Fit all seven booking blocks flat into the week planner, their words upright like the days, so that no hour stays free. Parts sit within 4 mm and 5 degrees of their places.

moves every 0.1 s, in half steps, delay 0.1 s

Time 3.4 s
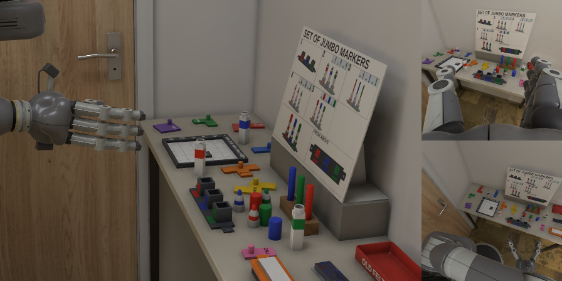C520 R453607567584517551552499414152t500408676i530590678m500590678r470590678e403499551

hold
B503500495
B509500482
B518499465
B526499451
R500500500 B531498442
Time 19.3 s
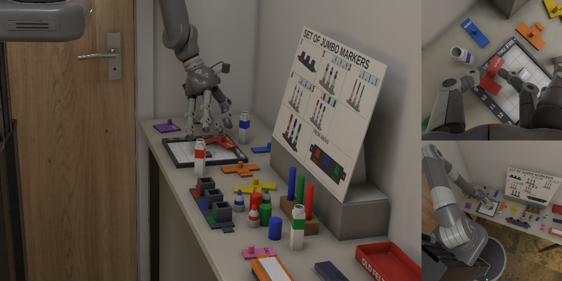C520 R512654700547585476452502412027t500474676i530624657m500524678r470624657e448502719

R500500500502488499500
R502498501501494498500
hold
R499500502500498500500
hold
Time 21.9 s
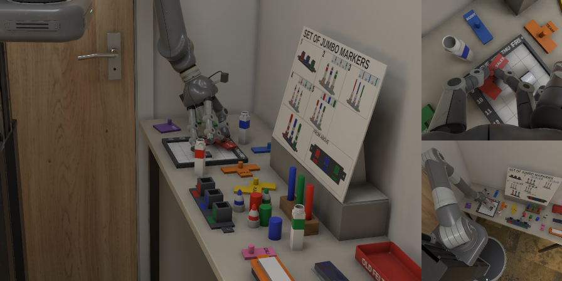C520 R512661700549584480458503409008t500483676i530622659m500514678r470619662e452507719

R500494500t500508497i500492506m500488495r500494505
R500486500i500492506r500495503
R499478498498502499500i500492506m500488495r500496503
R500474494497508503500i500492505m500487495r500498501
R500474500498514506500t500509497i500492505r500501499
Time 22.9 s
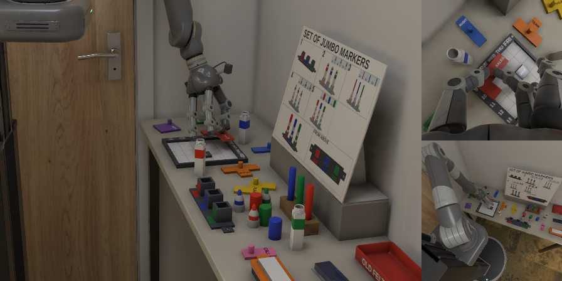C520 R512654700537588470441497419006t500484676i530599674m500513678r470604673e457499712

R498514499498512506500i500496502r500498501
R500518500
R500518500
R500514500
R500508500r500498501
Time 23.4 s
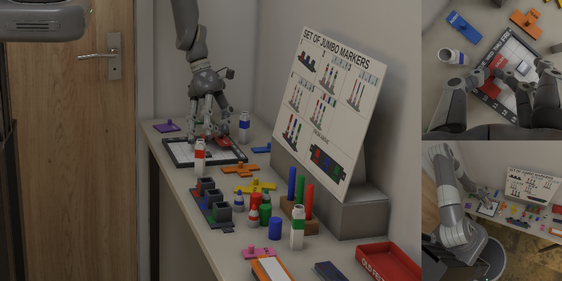C520 R511659700533588467437495422006t500484676i530595676m500513678r470602673e462503709

R500504500
R500502500
hold
hold
R500500500502500501500
hold
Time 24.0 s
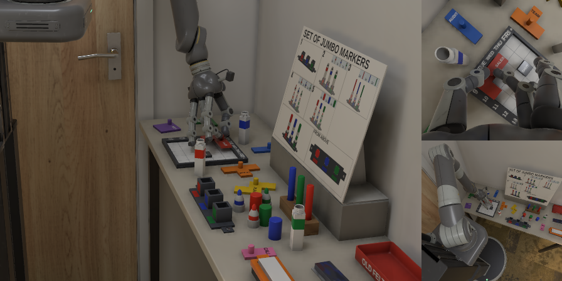C520 R512660700533589468437495422006t500484676i530595676m500513678r470601674e462504710

R501500498502500501500
R501502498
R500504500
R500506500
R500508500
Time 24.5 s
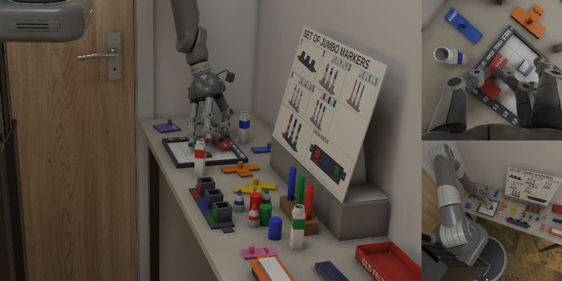C520 R512660700533589469437496422006t500484676i530595676m500513678r470601674e462504710

R500508500
R500506500
R500504500
R499502502
hold
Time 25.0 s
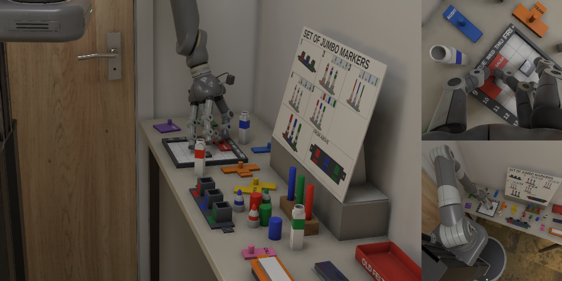C520 R512662700533589469437496422006t500484676i530595676m500513678r470601674e462506710

R500500500
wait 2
Rt500505498m500492497
Rt500499500m500499500
R500498500t500498500m500501500
Rt500497500m500503500
Rt500497500m500504500
Rt500497500
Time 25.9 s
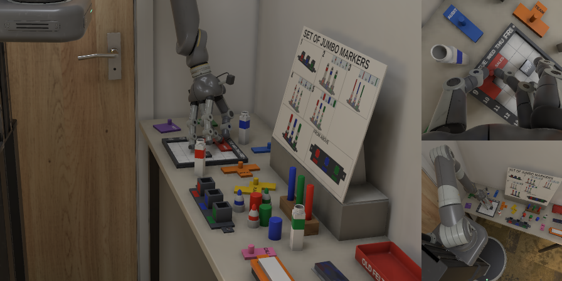C520 R512662700533589469437496422010t500482676i530595676m500515678r470601674e463506710

Rt500497500i500510495m500503500r500508495
Ri500517491m500502500r500514491
Ri500523486r500515490
Ri500518487m500501500r500515489
Ri500510492r500512491
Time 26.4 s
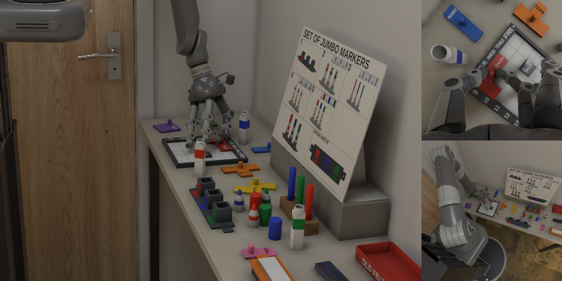C520 R512662700533589469437496422018t500478676i530614666m500519678r470614666e463506710

Ri500505496
Ri500503497r500505496
hold
Ri500505496
R500498500t500499500i500505495m500501500
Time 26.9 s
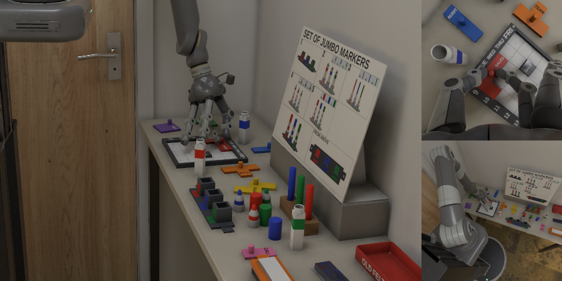C520 R512662700533589469437496422018t500478676i530616664m500520678r470625657e463506710

R500496500
R501488498t500498500i500505496m500502500
R501478498500498500500t500498500m500502500
R497470503500496500500t500496500i500505496m500504500
R494468507500490500500i500505496
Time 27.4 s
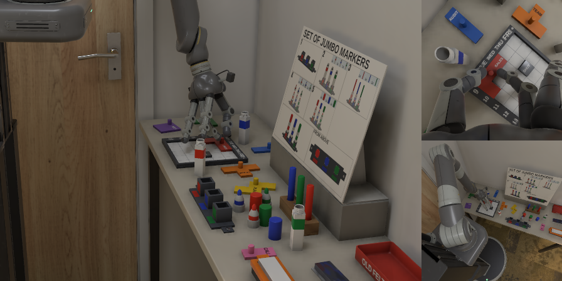C520 R512659700533589469438496422021t500477676i530620661m500521678r470624657e462503709

R487476511500482500500
R481486518502474501500
R478492521502468501500i500503497e439496541
R477496523500464500500e421506553
R475500516498466501500e445504535
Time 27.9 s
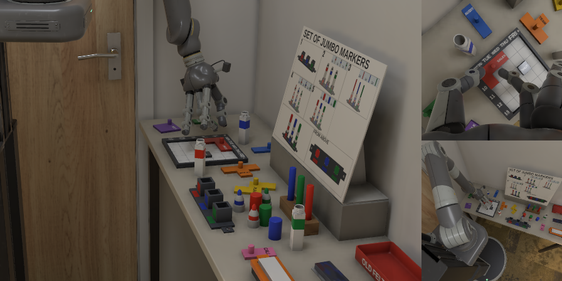C520 R508654705539589479458497409028t500474676i530623659m500524678r470624657e448498717

R479500515499472502500e502490494
R486500515501476502500e530482475
R485500517501472502500e532484474
R479500523500466500500
R477498525500464500500
